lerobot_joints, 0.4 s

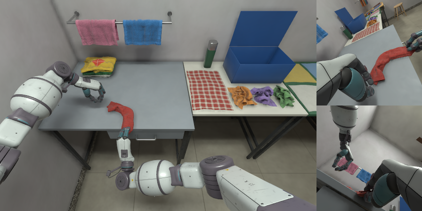R joints 44 4 -105 68 -74 -96 120, 576 182 796, 97 3 -24, 24 1 97, 0, tips 22 45 153, 30 64 155, 6 62 153. L joints 47 38 -29 66 78 -75 -63, 749 366 873, 0 1 -100, -42 91 1, 4, tips 21 -46 153, 30 -70 154, 6 -70 154. Torso joints 565. Base. Head 0 49. Camera 111 0 1543, 66 0 -75, 0 -100 0
{"right_j1.pos": 43.6, "right_j2.pos": 4.3, "right_j3.pos": -104.7, "right_j4.pos": 67.6, "right_j5.pos": -73.6, "right_j6.pos": -96.0, "right_j7.pos": 119.6, "right_grip.pos": 0, "right_thumb_x.pos": 21.6, "right_thumb_y.pos": 44.9, "right_thumb_z.pos": 153.2, "right_index_x.pos": 30.1, "right_index_y.pos": 63.8, "right_index_z.pos": 155.0, "right_middle_x.pos": 5.7, "right_middle_y.pos": 62.1, "right_middle_z.pos": 153.2, "left_j1.pos": 47.2, "left_j2.pos": 37.9, "left_j3.pos": -28.5, "left_j4.pos": 65.6, "left_j5.pos": 78.3, "left_j6.pos": -75.3, "left_j7.pos": -63.4, "left_grip.pos": 4, "left_thumb_x.pos": 21.0, "left_thumb_y.pos": -45.6, "left_thumb_z.pos": 153.2, "left_index_x.pos": 29.8, "left_index_y.pos": -70.4, "left_index_z.pos": 154.1, "left_middle_x.pos": 5.7, "left_middle_y.pos": -70.4, "left_middle_z.pos": 154.3, "t1.pos": 564.8, "forward.pos": 0.0, "left.pos": 0.0, "turn_left.pos": 0.0, "pan.pos": -0.1, "tilt.pos": 48.6}

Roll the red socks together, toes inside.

{"right_j1.pos": 44.3, "right_j2.pos": 6.7, "right_j3.pos": -102.8, "right_j4.pos": 74.6, "right_j5.pos": -68.7, "right_j6.pos": -92.4, "right_j7.pos": 114.8, "right_grip.pos": 0, "right_thumb_x.pos": 23.3, "right_thumb_y.pos": 60.6, "right_thumb_z.pos": 148.0, "right_index_x.pos": 29.1, "right_index_y.pos": 51.2, "right_index_z.pos": 149.8, "right_middle_x.pos": 5.9, "right_middle_y.pos": 60.0, "right_middle_z.pos": 152.2, "left_j1.pos": 47.2, "left_j2.pos": 37.9, "left_j3.pos": -28.5, "left_j4.pos": 65.6, "left_j5.pos": 78.2, "left_j6.pos": -75.3, "left_j7.pos": -63.4, "left_grip.pos": 4, "left_thumb_x.pos": 21.8, "left_thumb_y.pos": -45.1, "left_thumb_z.pos": 153.2, "left_index_x.pos": 29.8, "left_index_y.pos": -70.5, "left_index_z.pos": 154.1, "left_middle_x.pos": 5.7, "left_middle_y.pos": -70.5, "left_middle_z.pos": 154.3, "t1.pos": 564.8, "forward.pos": -0.1, "left.pos": 0.1, "turn_left.pos": 0.0, "pan.pos": 0.0, "tilt.pos": 48.6}
